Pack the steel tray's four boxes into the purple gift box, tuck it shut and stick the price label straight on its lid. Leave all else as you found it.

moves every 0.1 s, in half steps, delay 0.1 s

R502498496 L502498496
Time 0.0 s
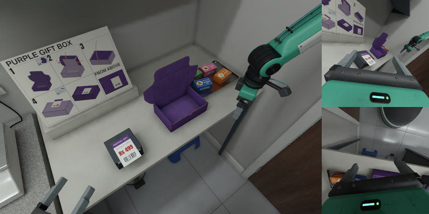C552 R567637354499600500443500418110e637520362 L433624282534507594588463471110e481630164

R502498496
R500498496 B502500498
R499498493500498500500 B503501496
R496498491 B505501494
R494498490500496500500 B507501492
R495496488500496500500 L499498497 B509501490
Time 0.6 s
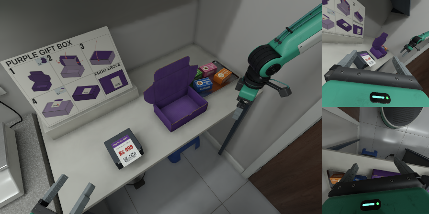C552 R567637354500600500443500418110e636520362 L433624285536507593588463469110e478630167

R496498487500494500500 B510502488
R495498484500494500500 B511502486
R494496481502494501500 B512502485
R491496482502494501500 B513501484
R491498481500492500500 B514502482
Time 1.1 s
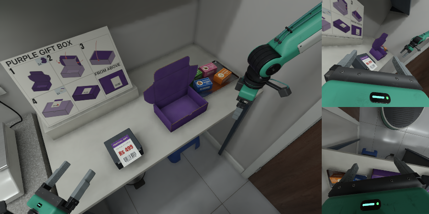C552 R567637354499600501443500418110e636519363 L432624295540507591586463465110e471630175

R491500481500492500500 B515502481
R489498480500492500500 B516502480
R488496477500492500500 B517502480
R489498478500492500500 B517503479
R490498477500492500500 B517503479
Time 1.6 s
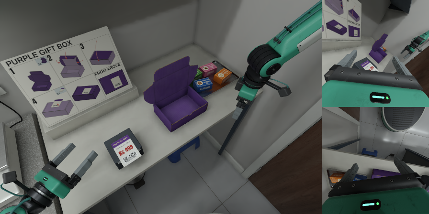C552 R567637354500600500443500418110e634518365 L431624310547507588583463459110e461630187

R490498475500492500500 B517502479
R489496477499492502500 B517502479
R490498480500492500500 B517502480
R492498480500492500500 B516503481
R490498478500492500500 B515503481
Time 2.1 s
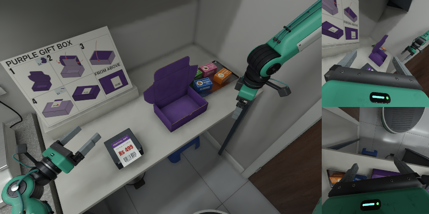C552 R567637354500600500443500418110e632517367 L431624325553507584580463453110e452630200

R490498478500492500500 B515502481
R491498479500492500500 B514502483
R494498484500494500500 B513502485
R495498486500496500500 B511502486
R493496484500496500500 B510501487
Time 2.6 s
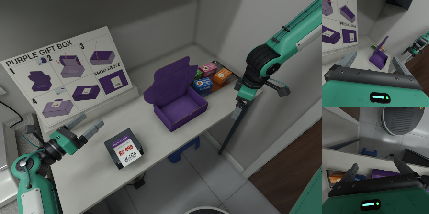C552 R567637354500600500443500418110e632517368 L432624337558507581577463448110e445630212

R495498487500496500500 B509501489
R496498489500496500500 B507501491
R498498491 B505501494
R498498491500498500500 B504501496
B503500497
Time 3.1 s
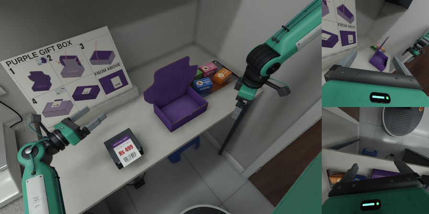C552 R567637354500600500443500418110e631516369 L432624343560507579575463446110e442630217

hold
hold
hold
hold
hold
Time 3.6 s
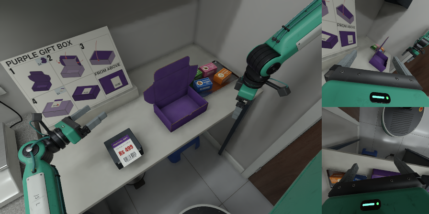C552 R567637354500600500443500418110e631516369 L433624344561507579575463446110e442630218

hold
R505498497 B501501501
R511498498 B501503502
R516498499 B502505502
R521498498500502500500 B504506503
R527498497 B505508505
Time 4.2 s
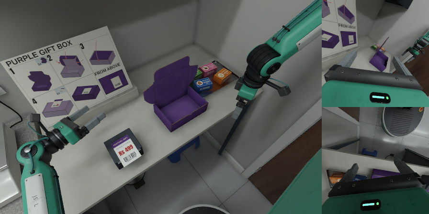C552 R567637354500600500443500418110e633517368 L431624343560507580576463446110e440630217

R533498498500504500500 B506510507
R537498499 B506512507
R541496498 B507513508
R543498499500502498500 B507513508
R545498500500504498500 B508514509
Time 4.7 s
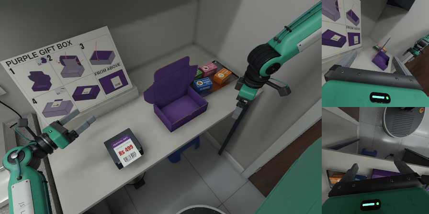C552 R567637354499600500444499417110e635518362 L421624339558507581577463448110e434630213

R549498501500504498500 B508514509
R547498501500504500500e524476475 B508515509
R546498499502504500500e509466480 B508514509
R546498499e504464483 B508514508
R541496500500504498500 B507512508
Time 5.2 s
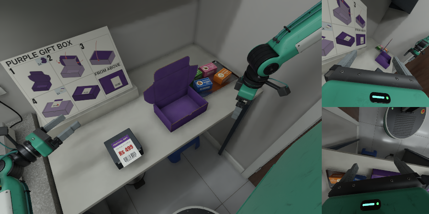C552 R567637354499600500443500418110e628512357 L409624333556507583579463450110e426630208

R537498499 B506512507
R535498499 B505510506
R530498498500502500500 B505508505
R523496500 B504506504
R516500500 B503505503
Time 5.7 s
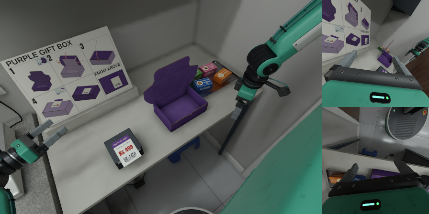C552 R567637354500600500443500418110e620505355 L401624328554507584580463452110e421630204

R508498500
R505498497
hold
hold
hold
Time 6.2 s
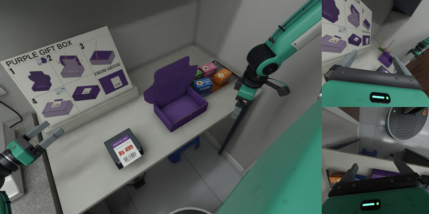C552 R567637354500600500443500418110e619505354 L400623328553507584580463452110e421630204

hold
hold
hold
hold
R501498498
R498500506502502501500
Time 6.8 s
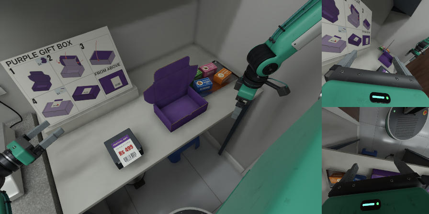C552 R567637354500600500443500418110e619505354 L400624328553507584580463452110e421630204

R494502521504508501500
R490502541508514502500e519526499
R487504559509522505500e528536498
R482504576510528507500e534548497
R480504592512534508500e536560498
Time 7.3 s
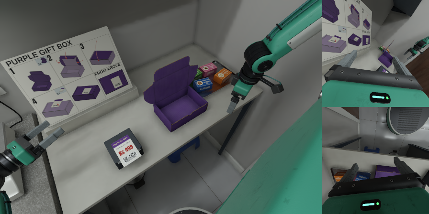C552 R564638365498600505433502425110e624511354 L400624328553507584580463452110e421630204

R481502605514542508500e540572497
R482498615511550512500e538582496
R484494620511554513500e537590496
R488494621508560517500e536602491
R495494619503566520500e524612494
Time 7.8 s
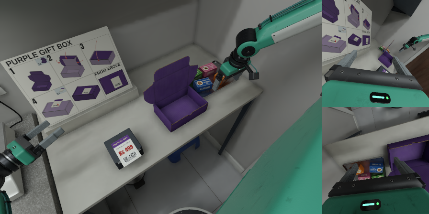C552 R560638394493598516409500459110e633532353 L400624328553507584580463453110e421630204

R501494613496570522500
R506496604491570523500
R508506590487572525500
R509514577480572527500
R508520560473568530500e475624493
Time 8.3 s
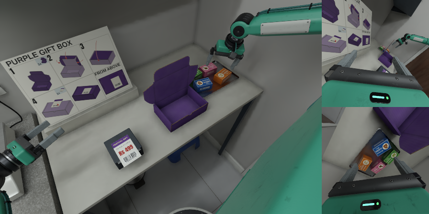C552 R561638422482597515405479522110e635562351 L400624328553507584580463453110e421630204

R502528544468564531500e465620492
R498538529465560529500e457614492
R489542516462556531500e450604494
R482544503460550530500e445594495
R475542493459542528500e441582496
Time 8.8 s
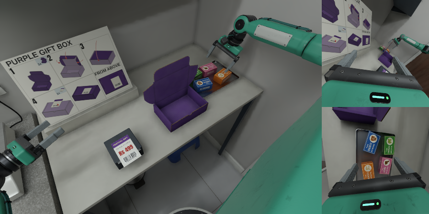C552 R560648431460592499439474575110e624589349 L400624328553507584580463453110e421630204

R471540485461534526500e440572498
R466538482464528525500e443562496
R468534481467524520500e449550498
R470526481472518517500e456538500
R474518482478512512500e463530500
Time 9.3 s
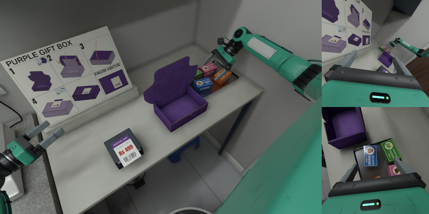C552 R552658428439578484466493594110e611604347 L400624328553507584580463453110e421630204

R481510486485508508500
R491506489493504504500
R497500495497502503500
hold
hold
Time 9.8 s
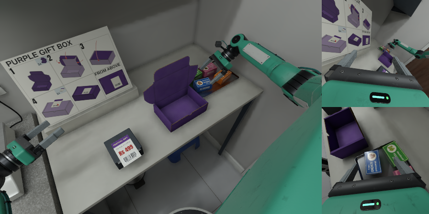C552 R549661426433572480472500596110e608607347 L400624328553507584580463453110e421630204

hold
hold
R499496496
R500494494
R500494494
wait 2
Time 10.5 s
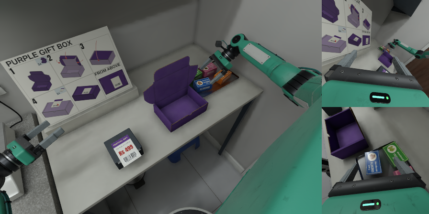C552 R549661426433572480472500596110e609607347 L400624328553507584580463453110e421630204

R486506484501500498461
R473516471501500498460
R474528474502502501464
R485534485
R496538493500500500500
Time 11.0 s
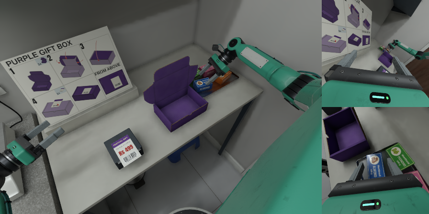C552 R545665422433572481472500596068e608610344 L400624328553507584580463452110e421630204

R499536496
R501520498
hold
hold
R501496496500500500478
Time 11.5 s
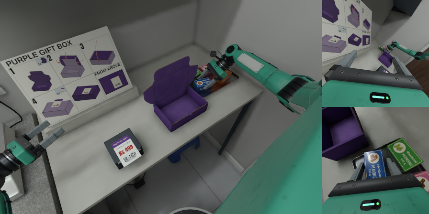C552 R544671422433572480472500596068e606612344 L400624328553507584580463453110e421630204

hold
hold
R499498498
hold
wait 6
R499470496
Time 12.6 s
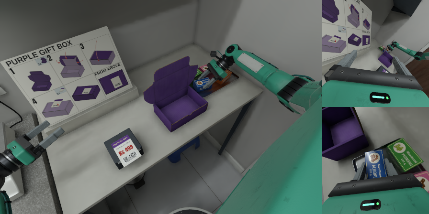C552 R544671422433572480472500596055e605612344 L400624328553507584580463453110e421630204

R500440494
R510414486506500500500
R527410472508498502500
R548432449513496504500
R565458431518494503500
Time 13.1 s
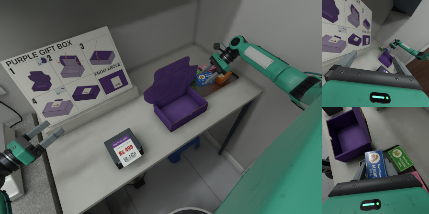C552 R548655418433573483471496596055e620607338 L400624328553507584580463452110e421630203

R574474421522494504500
R575474419522492504500
R575476419522492504500
R574476421522494504500
R574476421522494504500
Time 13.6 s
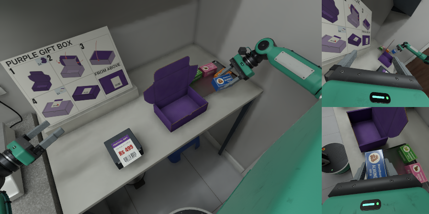C552 R567648399432573494466476591055e640605312 L400623328553507584580463452110e421630204

R573476421522492504500
R567476417522492504500
R555480418518492503500
R519488433510490501500
R478496452502488499500
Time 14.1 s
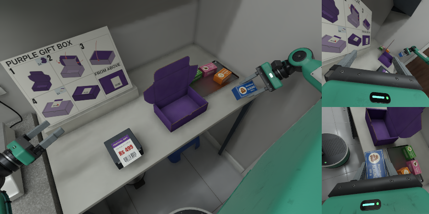C552 R583643378430572503462459583055e646605286 L400623328553507584580463452110e421630204

R435508479493488496500
R410514503485490496500
R397516518481492495500
R398518523479494494500
R398518523479494494500
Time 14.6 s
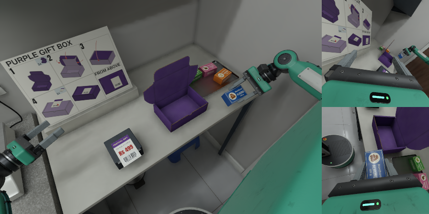C552 R563646377434574489453470583055e643606303 L400624328553507584580463453110e421630204

R398516523481494495500
R397514525481496495500
R397516527481496495500
R395516526481496495500
R400516523481494493500
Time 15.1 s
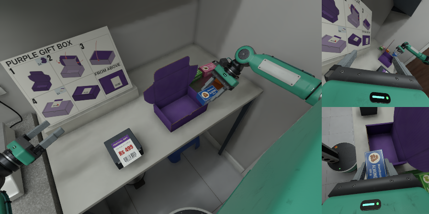C552 R537651384439574471447489584055e627609329 L400624328553507584580463453110e421630204

R415510520485496494500
R438506514488498497500
R467502505
hold
R499496496500500500500
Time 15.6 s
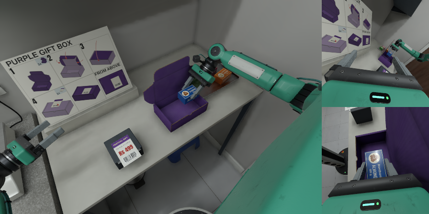C552 R520654388442572462445500583055e613612338 L400624328553507584580463453110e421630203

hold
R501500498
R505512491
R506526485
R506540485
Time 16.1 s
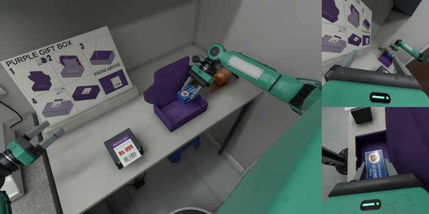C552 R521656388443572462445500583055e614613337 L400624328553507584580463453110e421630204

R504548493
R501550496
R499544498
R499536498
R501528498
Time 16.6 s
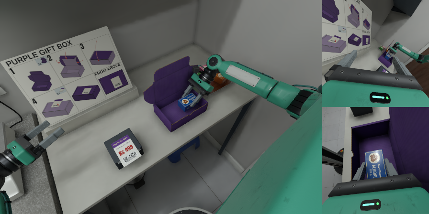C552 R521668387442572462445500583055e611617335 L400624328553507584580463453110e421630204

R501516496
hold
hold
R501500498
R501504498500500500510
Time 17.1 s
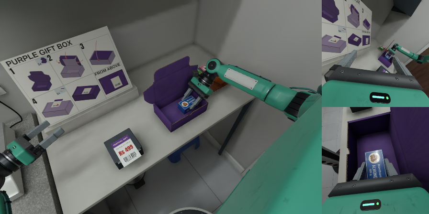C552 R521672386442572462445500583055e610618334 L400624328553507584580463453110e421630204

hold
hold
hold
R501492496
R501468496
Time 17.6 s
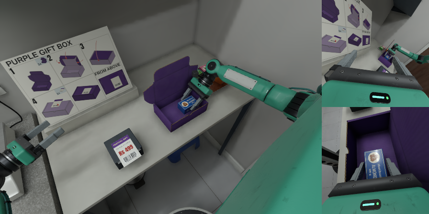C552 R521672386442572462445500583065e610618334 L400624328553507584580463453110e421630204

R502444494502500499500
R511438482509500490500
R521450469514500481460
R526470462515500477460
R523490465512500479460
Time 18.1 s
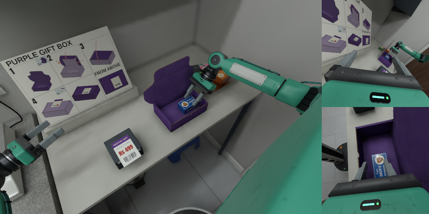C552 R525660382451581468445499584028e620611334 L400624328553507584580463452110e421630204

R515500477508500488479
hold
hold
R499496498500498500495
hold
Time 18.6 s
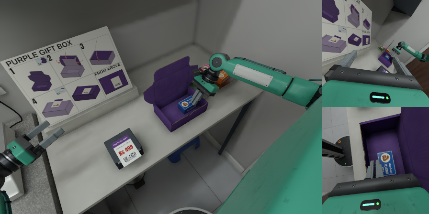C552 R527661379456585471445500583000e622609334 L400624328553507584580463453110e421630204

R501502496
R504522493
R505542489
R504550493
R501546498
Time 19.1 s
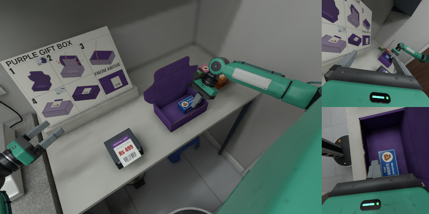C552 R527668378456585471444500583000e621611332 L400624328553507584580463453110e421630204

R494528507
R490510512501500498530
R487498515
R487498515500502500540
R491498510500500500528
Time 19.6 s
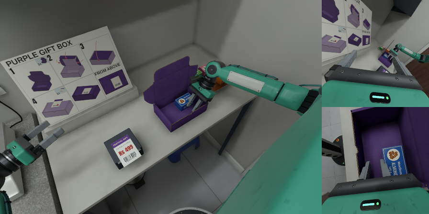C552 R525672381456585471445500583050e617613334 L400624328553507584580463453110e421630204

hold
R501496498502500501500
hold
hold
R501498498
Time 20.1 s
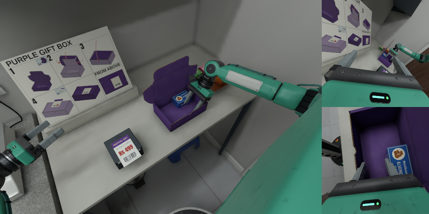C552 R525672382456585471445500583058e616614334 L400624328553507584580463453110e421630204

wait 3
R501480498500500500495
R502458499
R506436502500500500505
R514426508501500498509
R539442530503500497500
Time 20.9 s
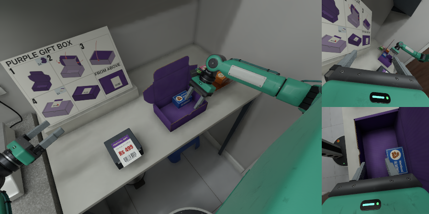C552 R526661383456585471445500583062e619609336 L400624328553507584580463452110e421630204

R565468550504498495503
R580488562504498493500
R582494569505498491504
R575498571505498491500
R562496580507498491503
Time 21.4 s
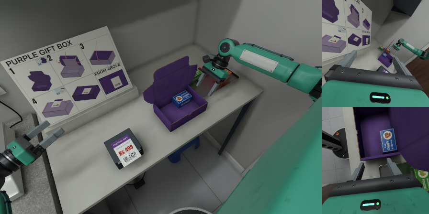C552 R545657400462589474443500583069e624600341 L400624328553507584580463453110e421630204

R534496591509498490500
R502498596507498490500
R473498596507498490500
R453498593507498490504
R444500588509498490500
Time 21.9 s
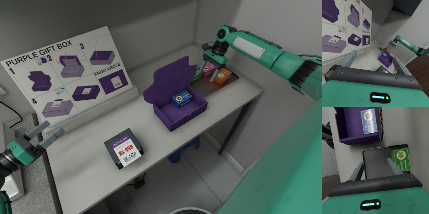C552 R545657424470593478442501581076e606600354 L400624328553507584580463453110e421630204

R447504585509498492500
R457508571506498493500
R471508550505500495500
R485504525505500495500
hold
